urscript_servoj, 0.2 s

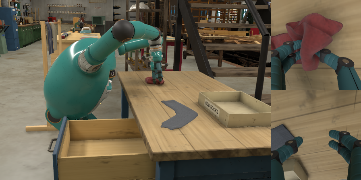R joints 153 78 -100 124 -70 77 157, 448 -156 929, 16 4 -99, -11 99 3, 51, tips 0 -35 145, 12 33 146, -12 33 146. L joints 128 58 -81 122 -79 98 0, 410 127 842, 1 26 -97, -3 -97 -26, 17, tips 0 5 145, 12 -31 146, -12 -29 147. Torso joints 319. Base. Camera 484 -1645 1240, -11 96 -25, 99 12 2
servoj([2.6789, 1.3623, -1.7510, 2.1608, -1.2234, 1.3519, 2.7449]) # right
rq_move(153) # right
set_thumb([0.000, -0.035, 0.145]) # right
set_index([0.012, 0.033, 0.146]) # right
set_middle([-0.012, 0.033, 0.146]) # right
servoj([2.2254, 1.0098, -1.4171, 2.1280, -1.3726, 1.7185, -0.0035]) # left
rq_move(220) # left
set_thumb([0.000, 0.005, 0.145]) # left
set_index([0.012, -0.031, 0.146]) # left
set_middle([-0.012, -0.029, 0.147]) # left
set_torso([0.319])
set_base([0.000, 0.000, 0.0000])

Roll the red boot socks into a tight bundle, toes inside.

servoj([2.6784, 1.3624, -1.7512, 2.1596, -1.2234, 1.3518, 2.7436]) # right
rq_move(152) # right
set_thumb([0.000, -0.034, 0.145]) # right
set_index([0.012, 0.032, 0.147]) # right
servoj([2.2201, 1.0131, -1.4184, 2.1289, -1.3753, 1.7126, -0.0065]) # left
rq_move(255) # left
set_thumb([0.000, -0.018, 0.130]) # left
set_index([0.012, -0.009, 0.141]) # left
set_middle([-0.012, -0.007, 0.140]) # left
set_base([0.000, 0.000, 0.0001])
